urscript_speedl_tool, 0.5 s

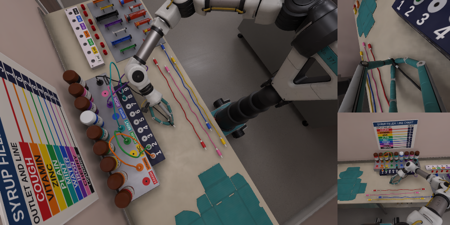R 59 771 162, 52 68 -51, -49 73 48, 10, tips 0 -11 199, 12 4 199, -11 4 199. Base. Camera 784, 6 96 26, 100 -7 0

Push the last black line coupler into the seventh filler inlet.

speedl(in_tool([-0.001, -0.022, -0.037, 0.00, 0.00, 0.00]), a=5)
rq_move(255)
set_thumb([0.000, -0.003, 0.001])
set_index([0.000, 0.000, 0.000])
set_middle([0.000, 0.000, 0.000])
set_base([0.000, 0.000, 0.000])
